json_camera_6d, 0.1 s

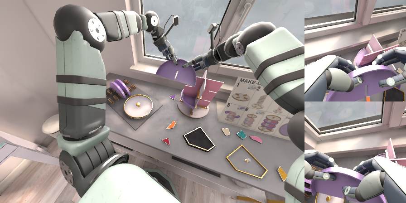R 159 -167 484, -84 20 50, 47 -17 86, 26, tips 12 21 104, 18 59 105, 3 59 105, -10 59 102. L 117 -187 499, 48 87 9, -30 26 -92, 0, tips 14 -39 103, 19 -51 103, 4 -51 105, -11 -53 102. Base. Head 34 50. Camera 622, 0 -64 -77
{"right": {"position": [0.159, -0.167, 0.484], "rotation": [-0.262, -0.964, -0.051, 0.473, -0.174, 0.864], "gripper": 0.026, "thumb": [0.012, 0.021, 0.104], "index": [0.018, 0.059, 0.105], "middle": [0.003, 0.059, 0.105], "ring": [-0.010, 0.059, 0.102]}, "left": {"position": [0.117, -0.187, 0.499], "rotation": [0.823, -0.413, -0.389, -0.304, 0.258, -0.917], "gripper": 0.000, "thumb": [0.014, -0.039, 0.103], "index": [0.019, -0.051, 0.103], "middle": [0.004, -0.051, 0.105], "ring": [-0.011, -0.053, 0.102]}, "base": [0.000, 0.000, 0.000], "head": [0.598, 0.872]}

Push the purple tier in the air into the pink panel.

{"right": {"position": [0.159, -0.166, 0.482], "rotation": [-0.262, -0.964, -0.051, 0.473, -0.175, 0.864], "gripper": 0.026, "thumb": [0.013, 0.020, 0.104], "index": [0.018, 0.059, 0.105], "middle": [0.003, 0.059, 0.105], "ring": [-0.010, 0.059, 0.102]}, "left": {"position": [0.117, -0.187, 0.498], "rotation": [0.823, -0.413, -0.389, -0.304, 0.257, -0.917], "gripper": 0.000, "thumb": [0.016, -0.051, 0.097], "index": [0.018, -0.043, 0.100], "middle": [0.004, -0.046, 0.103], "ring": [-0.011, -0.053, 0.102]}, "base": [0.000, 0.000, 0.000], "head": [0.598, 0.872]}
